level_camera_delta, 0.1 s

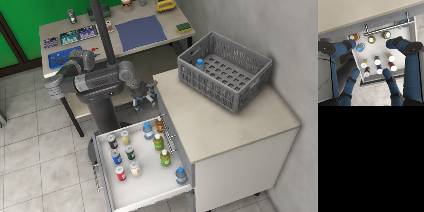R -185 1216 1037, 26 96 4, -65 21 -73, 85, tips 0 -50 146, 50 0 147, 0 50 147, -50 0 147. Camera 1691, -8 77 63, 100 10 0

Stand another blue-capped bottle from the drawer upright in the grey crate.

R486573517503484492501t500500500i500500500m500500500r500500500
